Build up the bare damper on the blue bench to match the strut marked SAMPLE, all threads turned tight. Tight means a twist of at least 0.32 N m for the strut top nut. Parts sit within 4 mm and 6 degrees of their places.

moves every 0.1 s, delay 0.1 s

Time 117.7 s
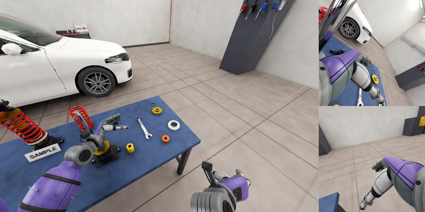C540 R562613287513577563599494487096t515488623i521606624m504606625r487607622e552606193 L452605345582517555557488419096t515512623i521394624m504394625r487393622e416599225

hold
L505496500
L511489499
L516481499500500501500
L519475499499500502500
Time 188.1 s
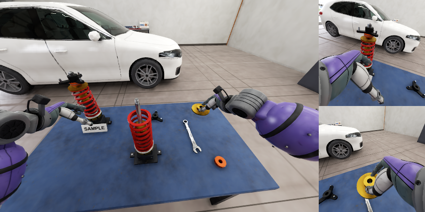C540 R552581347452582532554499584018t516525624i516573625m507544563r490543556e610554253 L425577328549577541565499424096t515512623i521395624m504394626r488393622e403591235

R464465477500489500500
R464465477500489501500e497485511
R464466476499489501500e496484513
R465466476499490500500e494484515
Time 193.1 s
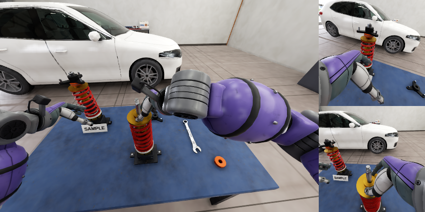C540 R486563316443582505509501600029t517517624i516579625m507543565r490542558e582547281 L425577329549577541565499424096t515512623i521395624m504394626r488393622e404591235

Rt498493500i499506500m500500506r500498506
Ri498505500m500500506r500499505
Rt499499500i499499500r500500504
Rt500507500i500494500r500500502
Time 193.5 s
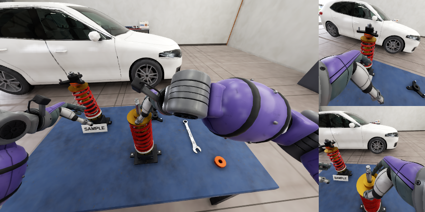C540 R486563316443582505509501600037t516511624i515584625m507543573r490540565e582547281 L425577329549577541565499424096t515512623i521395624m504394626r488393622e404591235

Rt500517498i501485499m500500498r500500498
Rt501526495i502476496m500500497
Rt501522495i502477495m500500497r500500497
Rt501516497i501484497m500500497r500500497
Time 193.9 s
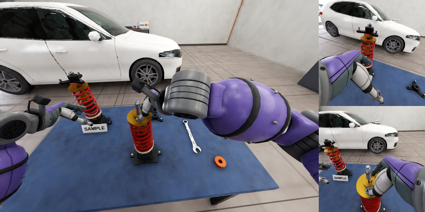C540 R486563317443582505509501600019t516524623i516573625m507543571r490540563e582548281 L425577328549577541565499424096t515512623i521395624m504394626r488393622e404591235

Rt500510499i500490499m500500497
Rt500506499i500494499m500500497r500500497
Rt500503500i500496500m500500497r500501497
Rt500502500i500498500m500500497
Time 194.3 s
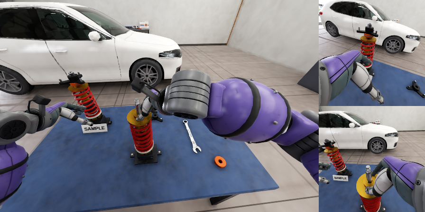C540 R486563317443582505509500600020t516524624i516573625m507543567r490540559e582547281 L425577329549577541565499424096t515512623i521395624m504394626r488393622e404591235

Rt500501500i500499500m500501498r500501499
Rt499500500i500499500m500501500
Ri499500500m500500502r500500502
Rt499499500m500500503r500500503
Ri500501500m500500504
Rm500500503r500500503
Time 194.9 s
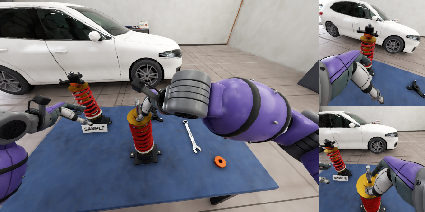C540 R486563317443582505509500600022t515522624i515574625m507544568r490541561e582547281 L425577329549577541565499424096t515512623i521395624m504394626r488393622e404591235

Rm500500503
Rt500501500i500499500r500499502
hold
Rt499500500m500500501
Rr500500501
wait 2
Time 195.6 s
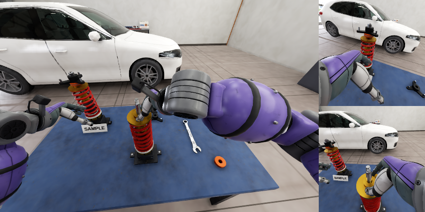C540 R486563317443582505509501600022t516522624i516574625m507544573r490540564e582547281 L425577329549577541565499424096t515512623i521395624m504394626r488393622e404591235

hold
hold
hold
Rm500500501
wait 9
R506493500
R513484499e512487497
R522478498t500493500i500504500
R529479497t500495500i499502500m500500501r500500502
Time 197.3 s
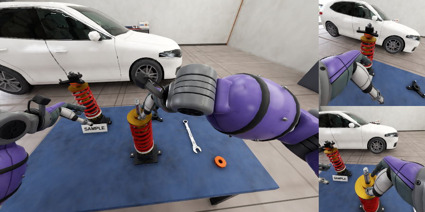C540 R489558316443582505509501600022t515522624i516574625m507544573r490540564e587543279 L425577328549577541565499424096t515512623i521395624m504394626r488393622e403591235

R536490496500502500500t500491500i499507500
R541504495500504500500t500488500i500511500
R542519494500505499500t500486500i500513500 L500500500
R541529493500506499500e533512464
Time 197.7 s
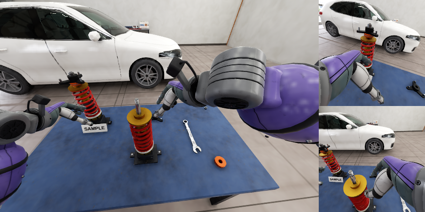C540 R506556314443582507513500599039t515510624i515584626m507544574r490540566e601545268 L425577328549577541565499424096t515512623i521395624m504394626r488393622e403591235

R539533492500507500500e531512461
R538533492499507500500e528512459
R539534492499507499500i500501500e526510457
R540534493500507499500e523506455
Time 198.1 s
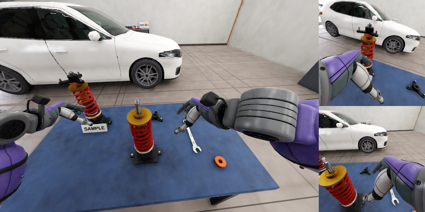C540 R523570311445582513523501597049t515502624i515590625m507544574r490540566e613550250 L425577328549577541565499424096t515512623i521395624m504394626r488393622e403591235

R540534493500507499500e521503455
R538533493500507499500e517499458
R539534493500507500500
R539533493500507500500
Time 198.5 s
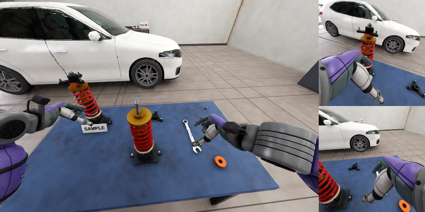C540 R540585308447583519533500594050t515502624i515591625m507544574r490540566e621549231 L425577328549577541565499424096t515512623i521395624m504394626r488393622e403591235

R539534492500507499500
R539533493500507499500
R540534493500507499500
R539533493500507500500
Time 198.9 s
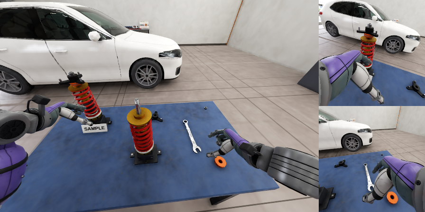C540 R557599305450583524543500590050t515502624i515591625m507544574r490540566e623546217 L425577328549577541565499424096t515512623i521395624m504394626r488393622e403591235

R540534492499507500500
R538533493499507499500
R537532493500507499500
R535531494500507499500
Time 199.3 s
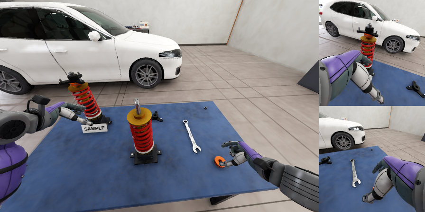C540 R574614302453584528552500586050t515502624i515591625m507544574r490540566e624544211 L425577328549577541565499424096t515512623i521395624m504394626r488393622e403591235

R528524495500505500500
R519516496500504500500
R510508498
hold
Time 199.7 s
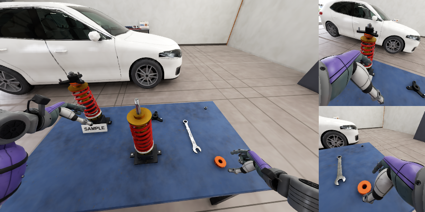C540 R584623300455584531558500582050t515502624i515591625m507544574r490540566e624544209 L425577328549577541565499424096t515512623i521395624m504394626r488393622e403591235

hold
hold
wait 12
R495508504
R489515507
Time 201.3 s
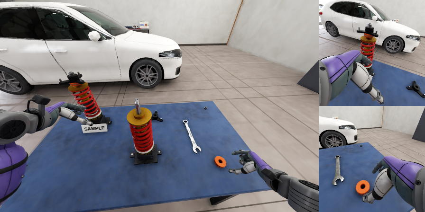C540 R584623300456584531558500582050t515502624i515591625m507544574r490540566e624546210 L425577328549577541565499424096t515512623i521395624m504394626r488393622e403591235

R488518508e496517513
R490517507
R493515505
R495515503
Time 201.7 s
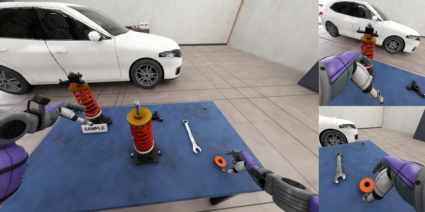C540 R580631303455584531558500582050t515502624i515591625m507544574r490540566e622553214 L425577329549577541565499424096t515512623i521395624m504394626r488393622e403591235

R497514502
R497513501
R499508501
hold
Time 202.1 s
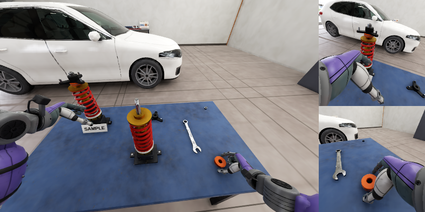C540 R578637304455584532558500582050t515502624i515591625m507544574r490540566e620557216 L425577329549577541565499424096t515512623i521395624m504394626r488393622e403591235

hold
Rt499504500i500498500
Rt499506500i500495500
hold
Rt499507500i500495500
Rt499506500i500495500
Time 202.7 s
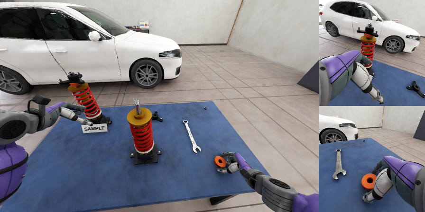C540 R578637304455584532558500582044t516507624i515588625m507544574r490540566e620557216 L425577329549577541565499424096t515512623i521395624m504394626r488393622e404591235

R500502499t499506500i500495500
Rt499505500i500495500
Rt499505500i500495500
Rt499505500i500495500
Ri499495500
Rt498504500i499495500
Rt498504500i499495500
Ri500495500
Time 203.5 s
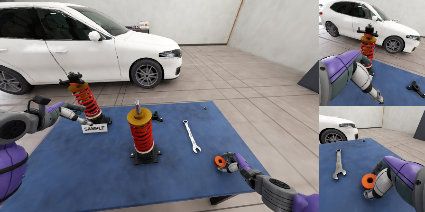C540 R578636304455584532558500582034t516514624i515581625m507544574r490540566e620557216 L425577329549577541565499424096t515512623i521395624m504394626r488393622e404591235

Rt499504500i500495500
Rt499504500i500495500
Rt499504500i499500500
Rt499502500i500498500
Rt499507499i500492499m500500499r500500498
Rt500512498i501486498m500500497r500500497
Rt500514498i501485498
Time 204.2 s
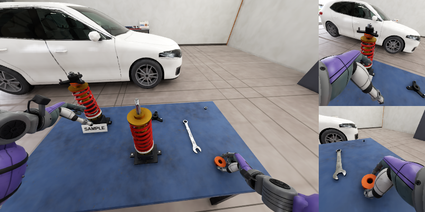C540 R578636304455584532558500582030t516516624i515578625m507544573r490541565e620557216 L425577329549577541565499424096t515512623i521395624m504394626r488393622e404591235

Rt499514498i501484498m500500497r500500497
Rm500500497r500500497
Rt499514498m500500497
Rt500515498m500500497r500500497
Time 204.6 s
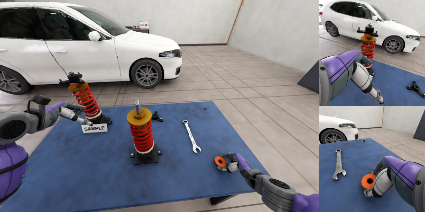C540 R578636304456584532558500582029t516517624i515577626m507544568r490541561e620557216 L425577329549577541565499424096t515512623i521395624m504394626r488393622e404591235

hold
Rm500500497r500501497
hold
Rm500500497r500501498
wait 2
R500492499m500501499r500501499
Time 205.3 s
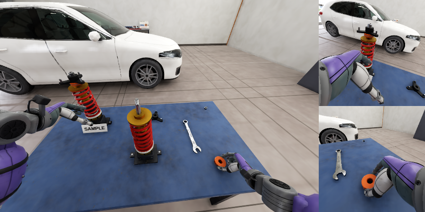C540 R578636304456584532558500582029t516517624i515577626m507544564r490542557e620557216 L425577329549577541565499424096t515512623i521395624m504394626r488393622e404591235

R500480499
R497470501500499500500
R492465502
R482463503500497500500
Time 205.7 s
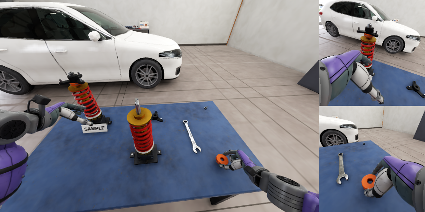C540 R577625304455584531557500582029t516517624i515577626m507545563r490543556e622551214 L425577329549577541565499424096t515512623i521395624m504394626r488393622e403591235

R474463504500495500500
R468462505500493500500
R466462505500493500500
R465462505500493500500e499498517
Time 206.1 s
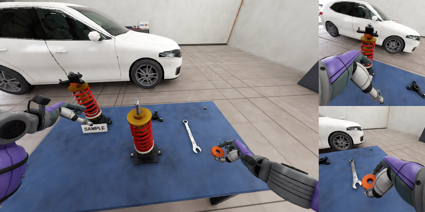C540 R564609306453584527550500587029t516517624i515577626m507545563r490543556e623549218 L425577329549577541565499424096t515512623i521395624m504394626r488393622e403591235

R465463505500493500500
R465463505500493500500
R464462505500493501500
R465462506500493501500
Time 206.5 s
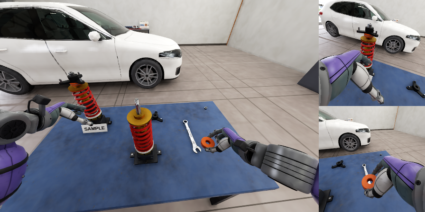C540 R548593308450584522541500591029t516517624i515577626m507545563r490543556e621550228 L425577329549577541565499424096t515512623i521395624m504394626r488393622e403591235

R465463506500493500500
R464462506500493500500e489497539
R464462505500493500500e486494541
R465462505500493500500e484492541
